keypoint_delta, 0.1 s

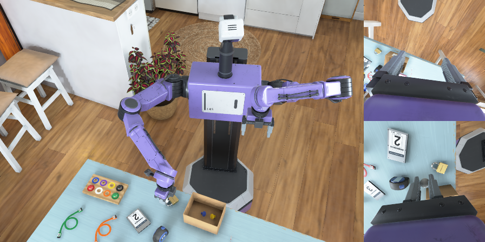R -142 1244 674, -12 99 4, 41 1 91, 23. L 258 1031 856, 0 100 0, 99 0 -16, 94. Base. Camera 1375, -4 74 67, 100 5 0

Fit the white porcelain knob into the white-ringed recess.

R443505516468490503441489492 L500500500 B500500500
